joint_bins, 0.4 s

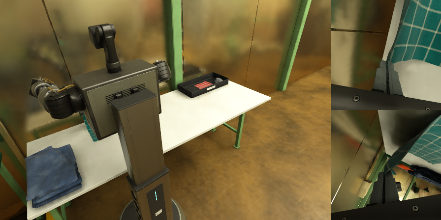R joints 62 31 -103 44 3 54 23, 674 -208 154, 25 90 -34, -79 -1 -62, 2. L joints 87 12 -124 78 -39 -28 -119, 688 127 154, 58 -4 -81, -81 5 -58, 2. Torso joints 882. Base. Camera -792 282 964, 71 -45 -54, -58 -81 -7

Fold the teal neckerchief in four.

150 150 95 191 126 82 90 0 127 136 126 163 126 96 143 0 128 128 128 128
